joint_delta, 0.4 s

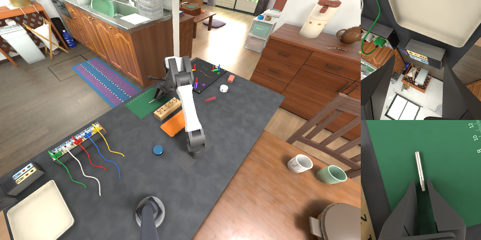R joints -27 56 60 80 58 61, 481 -379 17, 4 58 -82, 100 -5 1, 19. L joints -28 -20 131 42 55 -20, 316 340 106, 60 -33 -73, 12 94 -32, 75. Camera -105 -51 638, 45 -41 -79, -68 -73 0

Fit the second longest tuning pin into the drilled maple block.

R500504495501498501481
